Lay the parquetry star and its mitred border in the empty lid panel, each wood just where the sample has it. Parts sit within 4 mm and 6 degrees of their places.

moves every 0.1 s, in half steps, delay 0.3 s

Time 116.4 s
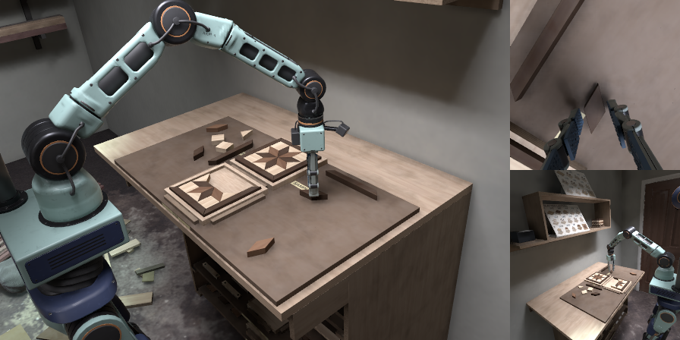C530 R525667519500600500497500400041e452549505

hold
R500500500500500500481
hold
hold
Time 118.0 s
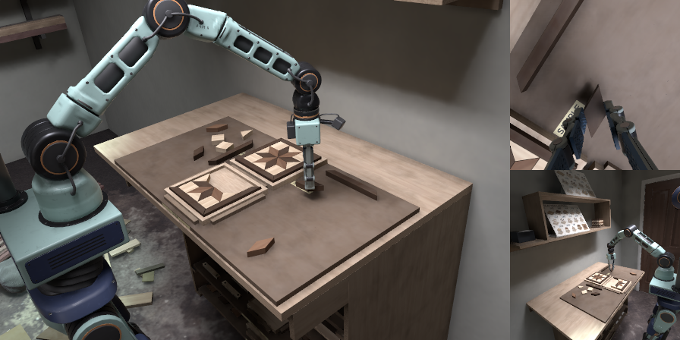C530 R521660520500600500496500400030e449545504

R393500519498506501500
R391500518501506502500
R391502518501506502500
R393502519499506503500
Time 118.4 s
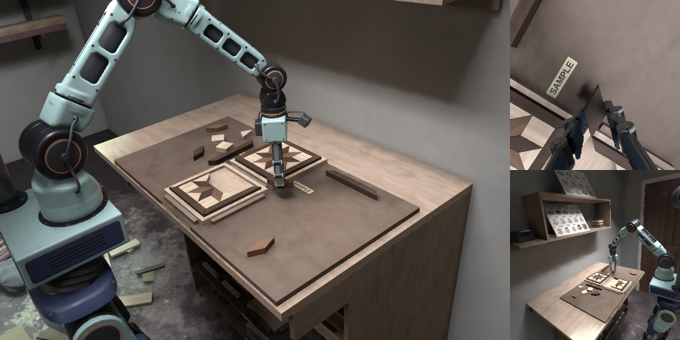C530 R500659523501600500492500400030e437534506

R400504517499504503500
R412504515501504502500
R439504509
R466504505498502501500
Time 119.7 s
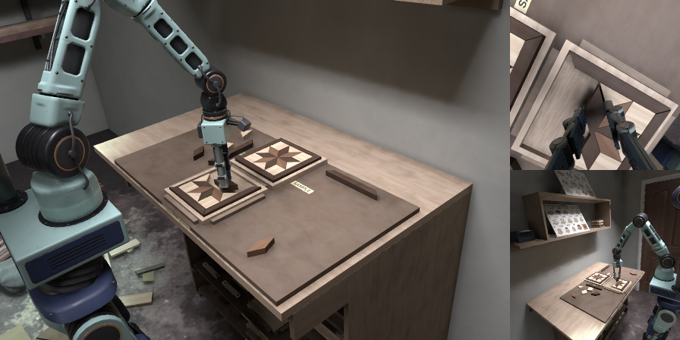C530 R465661529500600499486499401030e416522506

R499510498
R498510497
R501510497
R501508497
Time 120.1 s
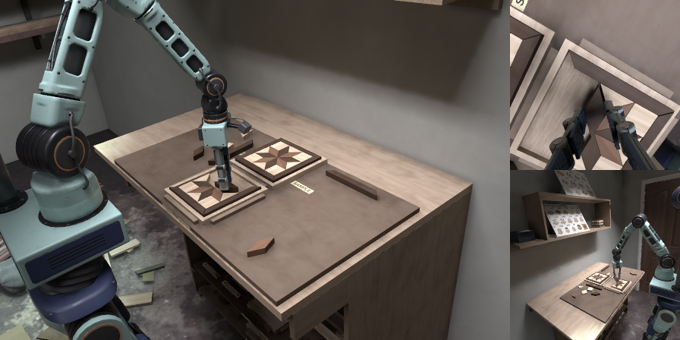C530 R465663529500600499486499401030e417523507

R499504498
R499502498
hold
R500500500500500500510
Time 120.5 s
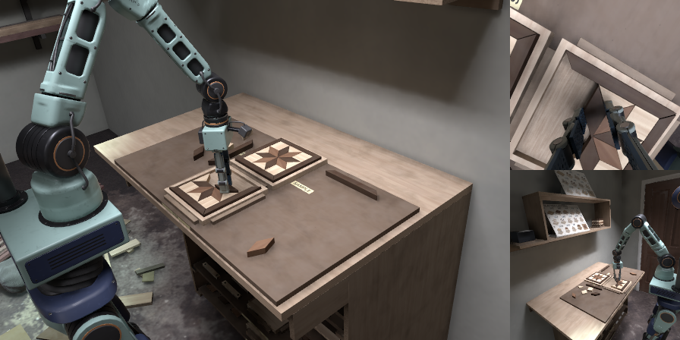C530 R465665529500600499486499401030e418524507

R500500500500500500506
hold
hold
hold
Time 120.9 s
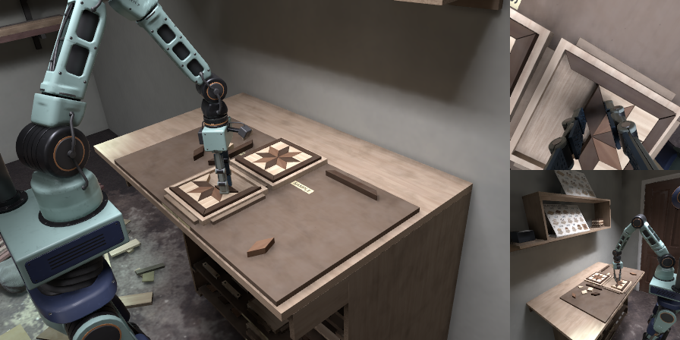C530 R464665528500600499486499401036e418524507

hold
R500492500
R500486504500498500500
R498482524500490500500e486496503
R495484549500480500518e485502513
R494488579500464500500e491512525
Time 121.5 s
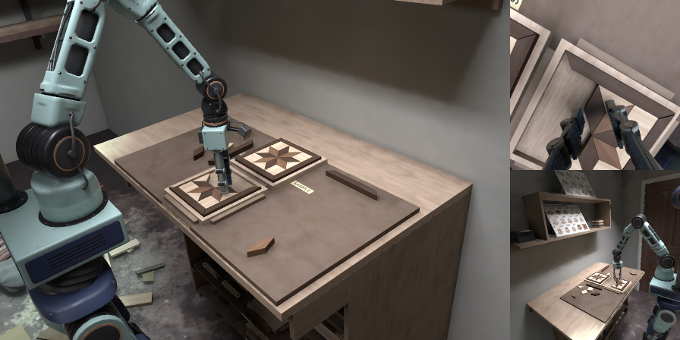C530 R464664528500600499486499401036e418524507

R493494605500452500500e498522538
R491498622500446500500e500530546
R490502625500446500500e504536548
R491502627501444502500e506540547
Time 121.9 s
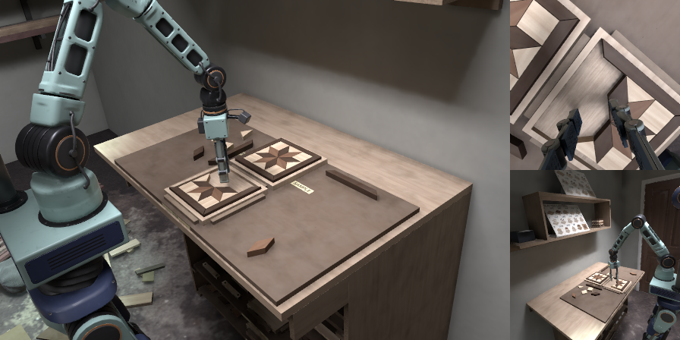C530 R463661541500600499507499400051e415524510

R491502627503444501500
R490502625503444501500
R489504623502444499500
R493508614502450499500
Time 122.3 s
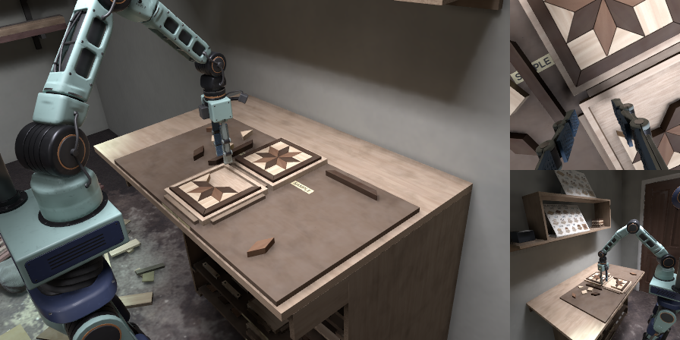C530 R461661569500600499546499411054e416532520

R492510603502454499500
R496510571503468501500
R497506539503484501500
R501502513502494499500
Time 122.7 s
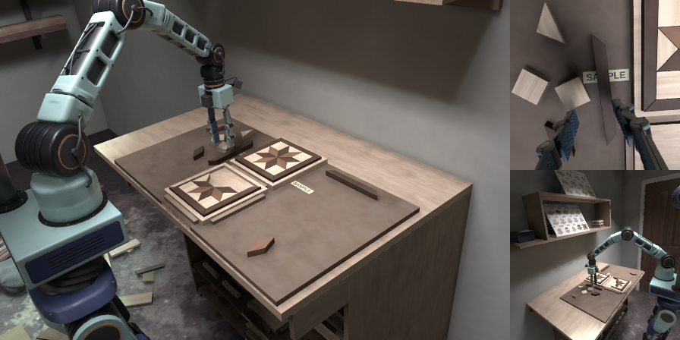C530 R459662594500600499577499436054e418545531

R500500504
hold
hold
R502508499
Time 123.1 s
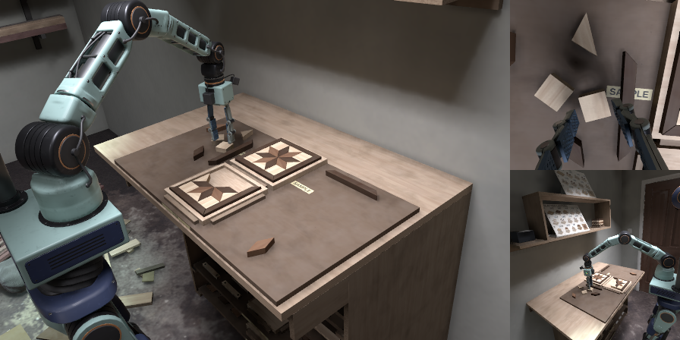C530 R459663602500600499584499446054e420552536

R502516499
R502522499
R500522500
R500516500
R500508500
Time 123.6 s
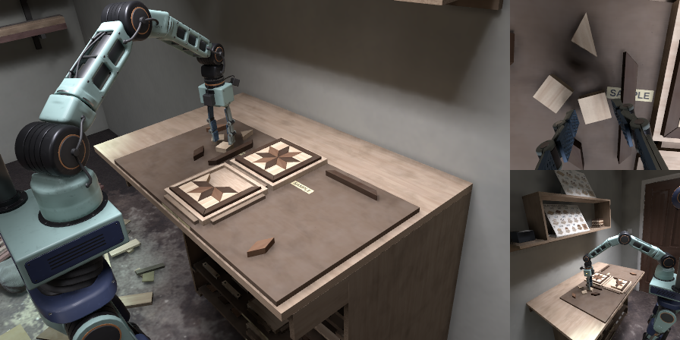C530 R459665602501600500584499446054e420553536

hold
R500502500500500500481
hold
hold
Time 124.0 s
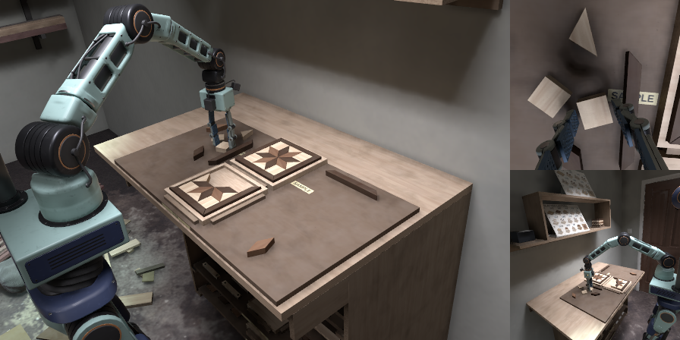C530 R459668602501600500584499446054e420554537

hold
hold
hold
R500496500
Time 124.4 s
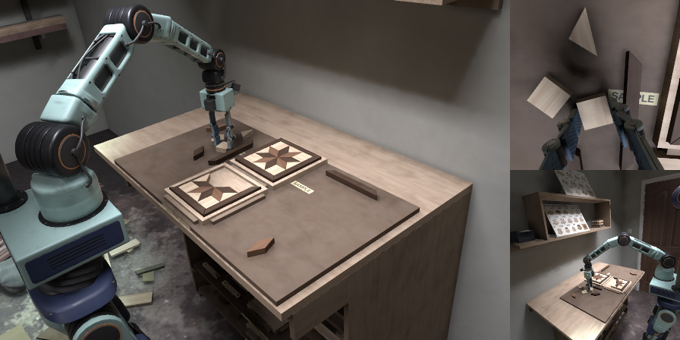C530 R459668602501600499584499446044e421554537

R500484500
R501472497
R502464487500502500500
R507464471500504500500
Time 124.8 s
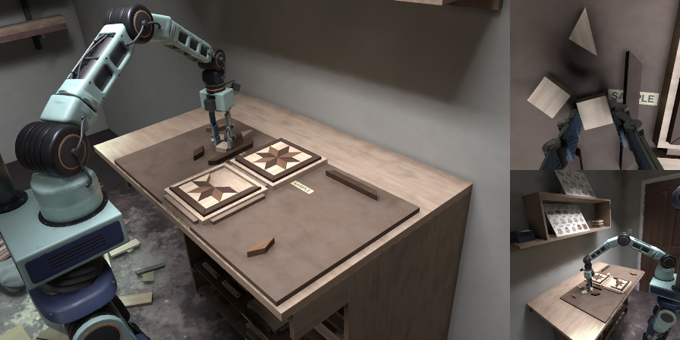C530 R459668602501600500584499446043e420554537

R516472438500510500500
R523484407499514503500
R525492385499516503500
R525498378498518501500
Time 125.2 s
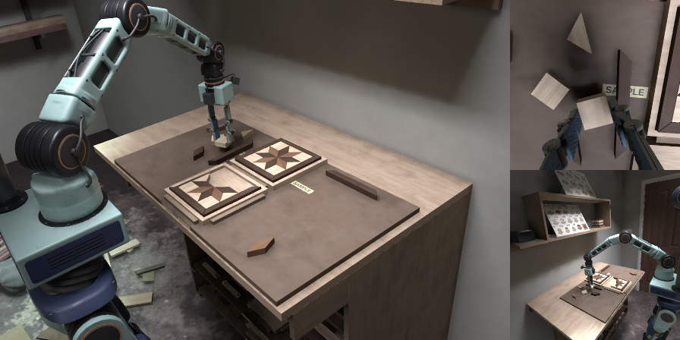C530 R460661599501600500584499445043e420549534

R527500372498518501500
R529500371498518501500
R530500373498518501500
R527502377498518501500
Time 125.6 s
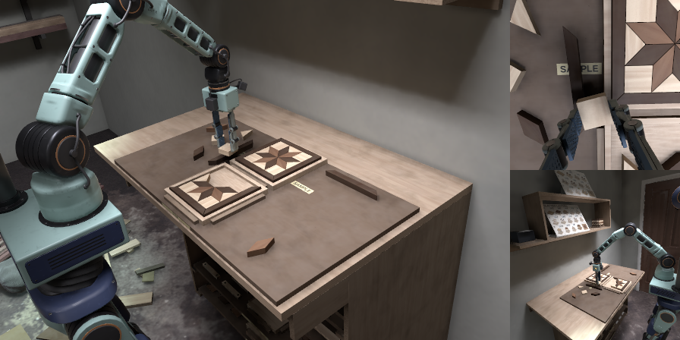C530 R465659576500600500576500435043e421536522

R526504382498518501500
R522504396497516499500
R515504429497510499500
R507504464498506501500
